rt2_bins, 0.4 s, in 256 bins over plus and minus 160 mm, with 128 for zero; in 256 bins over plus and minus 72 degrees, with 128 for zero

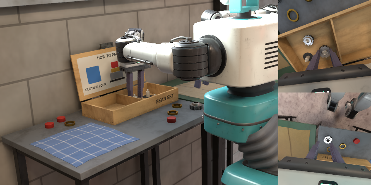R 376 -131 103, 17 3 -98, -18 98 0, 46. L 616 28 38, 9 0 -100, 0 100 0, 40. Base. Camera -669 920 486, 78 -56 -27, -59 -81 -5

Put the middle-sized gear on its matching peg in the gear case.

0 135 143 102 128 128 128 163 127 129 169 128 128 128 174 128 128 128
